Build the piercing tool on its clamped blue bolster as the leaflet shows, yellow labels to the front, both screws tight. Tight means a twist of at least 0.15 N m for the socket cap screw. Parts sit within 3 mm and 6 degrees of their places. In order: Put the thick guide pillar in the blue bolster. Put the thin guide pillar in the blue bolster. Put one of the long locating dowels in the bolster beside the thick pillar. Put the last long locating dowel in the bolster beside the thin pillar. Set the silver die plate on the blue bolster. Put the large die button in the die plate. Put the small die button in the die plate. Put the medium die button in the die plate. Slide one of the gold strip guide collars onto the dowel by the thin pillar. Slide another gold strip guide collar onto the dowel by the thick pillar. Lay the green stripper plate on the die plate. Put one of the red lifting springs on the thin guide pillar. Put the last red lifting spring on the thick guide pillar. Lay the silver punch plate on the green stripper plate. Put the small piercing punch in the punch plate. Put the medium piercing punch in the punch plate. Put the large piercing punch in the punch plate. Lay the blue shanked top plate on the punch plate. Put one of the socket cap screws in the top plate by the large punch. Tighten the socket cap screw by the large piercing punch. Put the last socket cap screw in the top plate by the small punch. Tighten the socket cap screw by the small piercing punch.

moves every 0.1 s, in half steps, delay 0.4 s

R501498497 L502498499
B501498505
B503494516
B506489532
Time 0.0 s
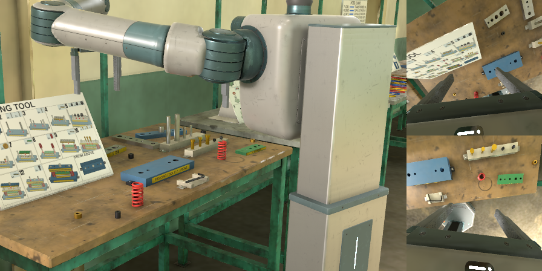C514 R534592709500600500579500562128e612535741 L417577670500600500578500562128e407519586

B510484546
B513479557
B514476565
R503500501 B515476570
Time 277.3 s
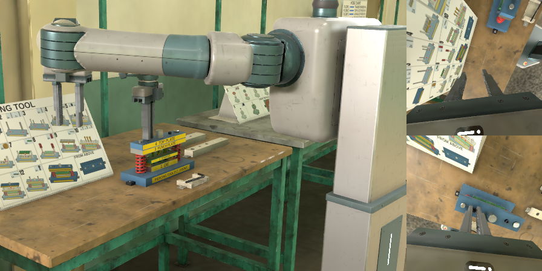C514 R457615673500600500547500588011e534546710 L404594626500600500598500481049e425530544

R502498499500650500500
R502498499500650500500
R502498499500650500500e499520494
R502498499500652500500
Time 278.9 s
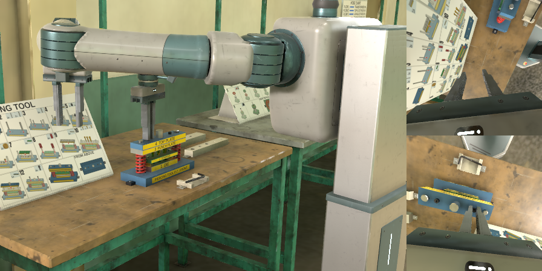C514 R457615673500600499442500419011e534555709 L404594626500600500598500481049e425530544

R503498501500630500500
R503498501500600500500
R503498501500562500500
hold
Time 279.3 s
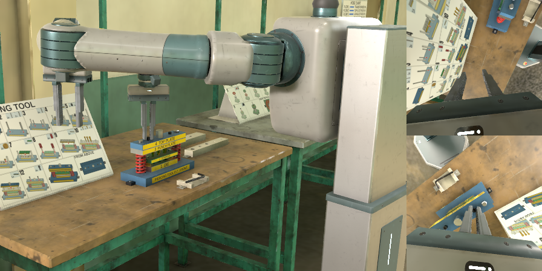C514 R457615673500600500401500488011e534558708 L404594626500600500598500481049e425530544

hold
hold
hold
hold
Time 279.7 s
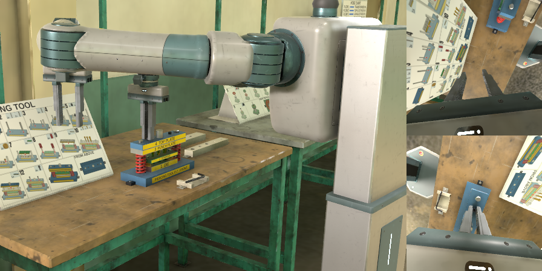C514 R457615673500600500411500546011e534561707 L404594626500600500598500481049e425530544

R503498501500500500510
R503498501500500500507
hold
hold
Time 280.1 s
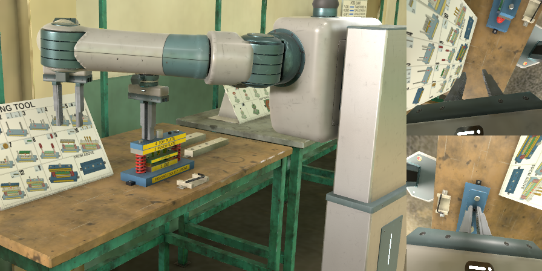C514 R457615673500600500414500551011e534561707 L404594626500600500598500481049e425530544

R504496498500482500500
R504496498500450500500
R504498500500416500500
R503498501500384500500e496484502
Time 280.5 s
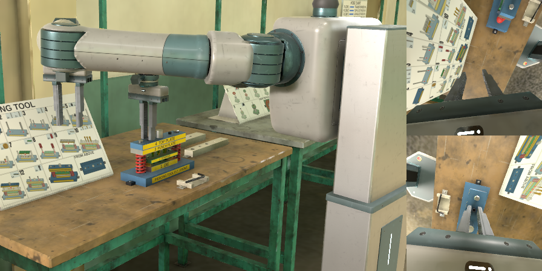C514 R457615674500600500414500551018e534561707 L404594627500600500598500481049e425530544

R504498500500366500500
R503498501500356500500
R503498501501352502500
R503498501501350502500
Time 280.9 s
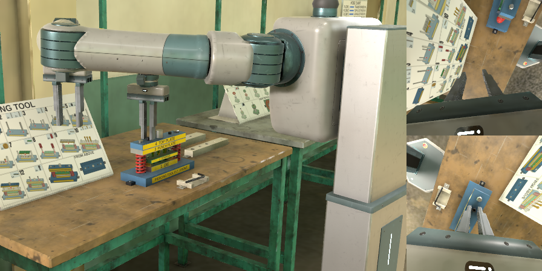C514 R457615673500600500403500525018e534560707 L404594626500600500598500481049e425530544

R504498500500350500500
R504496498500350500500
R503496501500350500500
R504498498498350501500
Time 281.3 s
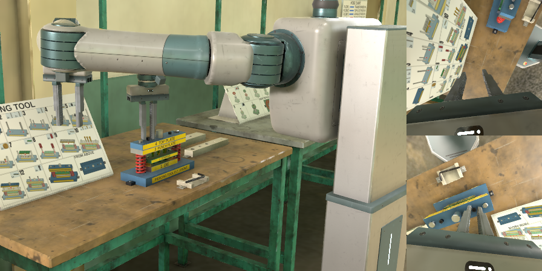C514 R457615673500600500414500449018e534557708 L404594626500600500598500481049e425530544

R503498501498350501500
R503498501500350500500
R503498501500350500500
R504498500500350500500e496494497
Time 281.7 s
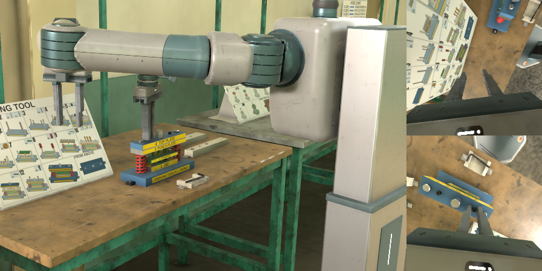C514 R457615673500600500479500402018e534553709 L404594626500600500598500481049e425530544

R504498498500350500500
R504498500500350500500
R503498501500350500500
R503496501500350500500
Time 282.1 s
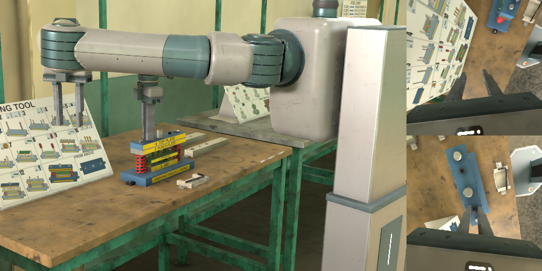C514 R457615673500600500558500418018e534550710 L404594627500600500598500481049e425530544

R502498499500350500500
R504498500500348500500
R504498500500348500500
R503496501500350500500
